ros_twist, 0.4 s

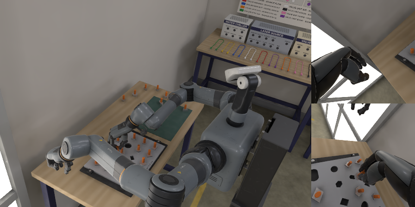R 485 173 109, 1 -1 -100, 73 69 0, 4, tips 17 36 123, 24 57 125, 6 57 124, -14 42 56. L 522 456 187, 0 1 -100, -100 0 0, 23, tips 17 -27 124, 25 -66 125, 6 -66 124, -13 -40 66. Base. Camera -109 901 1043, 41 -71 -58, -82 -56 10

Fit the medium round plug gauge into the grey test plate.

right_twist: {linear: {x: -0.122, y: 0.135, z: -0.060}, angular: {x: 0.00, y: 0.00, z: 0.00}}
right_gripper: {position: 0.000}
right_thumb: {thumb_x: 0.000, thumb_y: 0.000, thumb_z: 0.000}
right_index: {index_x: 0.000, index_y: 0.000, index_z: 0.000}
right_middle: {middle_x: 0.000, middle_y: 0.000, middle_z: 0.000}
right_ring: {ring_x: 0.000, ring_y: 0.000, ring_z: 0.000}
left_twist: {linear: {x: 0.000, y: 0.000, z: 0.000}, angular: {x: 0.00, y: 0.00, z: 0.00}}
left_gripper: {position: 0.023}
left_thumb: {thumb_x: 0.000, thumb_y: 0.000, thumb_z: 0.000}
left_index: {index_x: 0.000, index_y: 0.000, index_z: 0.000}
left_middle: {middle_x: 0.000, middle_y: 0.000, middle_z: 0.000}
left_ring: {ring_x: 0.000, ring_y: 0.000, ring_z: 0.000}
cmd_vel: {linear: {x: 0.000, y: 0.000}, angular: {z: 0.000}}
